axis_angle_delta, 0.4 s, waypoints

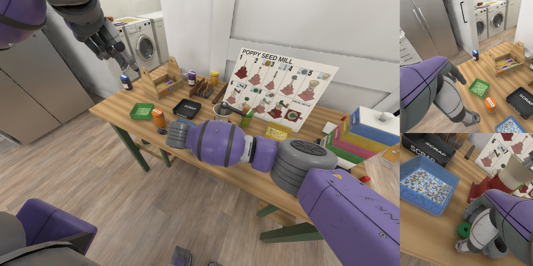R 454 143 16, 0 0 -100, 97 -26 0, 46, tips 15 16 124, 24 78 125, 6 77 125, -10 40 64. L 428 329 357, 32 -13 -94, -36 -93 0, 44, tips 15 -6 124, 15 -87 125, 6 -44 74, -10 -40 66. Base. Head 18 49. Camera 137 24 502, 62 21 -76, 31 -95 0

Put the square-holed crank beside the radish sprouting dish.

right position: 0.0 0.0 0.5; gripper: 4.7; thumb: 0.0 0.1 0.0; index: 0.0 0.0 0.0; middle: 0.0 0.0 0.0; ring: 0.0 0.1 0.1
left gripper: 4.5; thumb: 0.0 0.1 0.0; index: 0.0 0.0 0.0; middle: 0.0 0.0 0.1; ring: -0.1 0.0 0.0
base: 0.0 0.0 0.0
